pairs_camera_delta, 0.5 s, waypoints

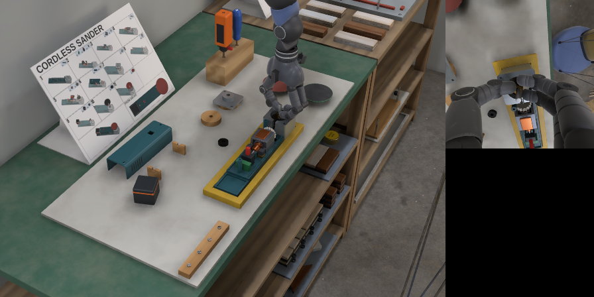R 167 -101 1824, 0 79 62, 71 44 -56, 5, tips 0 -18 159, 15 4 159, -15 15 161. Base. Camera 1158, 0 -77 -63

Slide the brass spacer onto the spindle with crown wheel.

position x=+0 y=+0 z=+0 grip=-5 thumb thumb_x=+0 thumb_y=+2 thumb_z=-1 index index_x=+0 index_y=+0 index_z=+0 middle middle_x=+0 middle_y=-3 middle_z=-1 | base forward=+0 left=+0 turn_left=+0.0
